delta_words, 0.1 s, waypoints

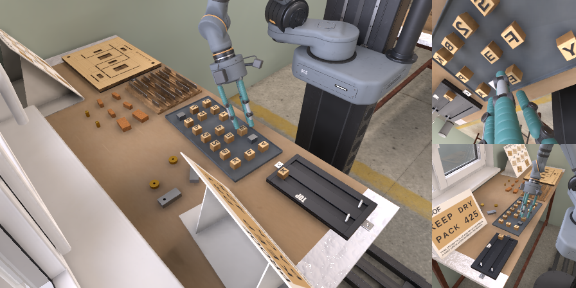R 72 617 753, 29 88 -38, -54 48 69, 42. Base. Camera 1474, -2 69 73, 100 3 0

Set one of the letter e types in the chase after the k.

R right 1 up 1 near 1 tipaway 0 B500501500
